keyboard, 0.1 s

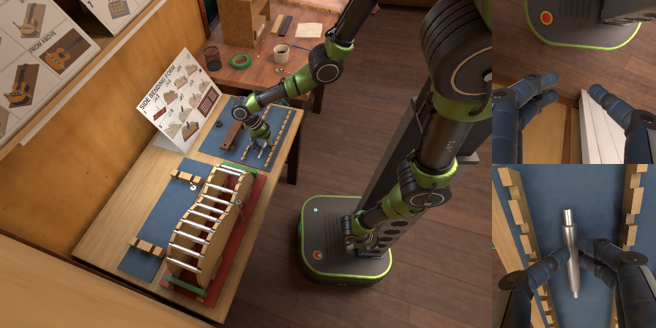R -34 1012 765, 0 100 0, -92 0 39, 7, tips 0 -13 145, 12 11 146, -12 12 147. L 337 1186 352, 0 100 0, 100 0 -9, 34, tips 0 26 146, 12 -25 147, -12 -25 147. Base. Camera 1846, -8 83 56, 99 10 0

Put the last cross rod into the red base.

R> r4 z22 thumb 0 -1 -1
